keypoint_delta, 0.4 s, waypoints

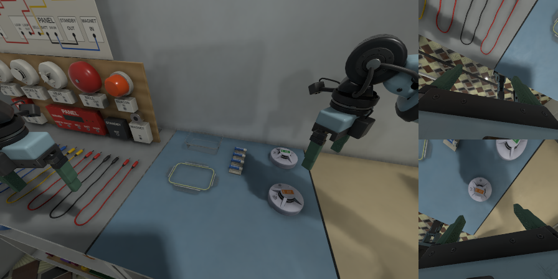R 272 272 297, 0 100 -2, 86 1 51, 108. L -345 293 225, 0 100 -1, 100 0 0, 110. Base. Camera 473, 0 61 79, 100 0 0

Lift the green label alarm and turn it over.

R505518534482502553517500445 L500500500 B500500500
